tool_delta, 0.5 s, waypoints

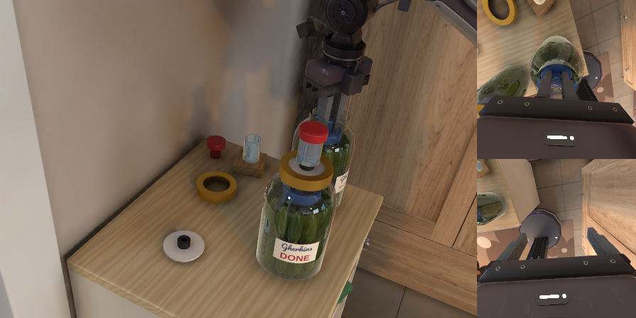R 373 273 995, 0 100 2, 52 -1 86, 110. L 194 437 755, 0 100 0, 83 0 56, 17. Base. Camera 609, 5 57 82, 100 -8 0

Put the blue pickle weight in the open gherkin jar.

R500500500500500500500 L500501501500500500515 B500500500
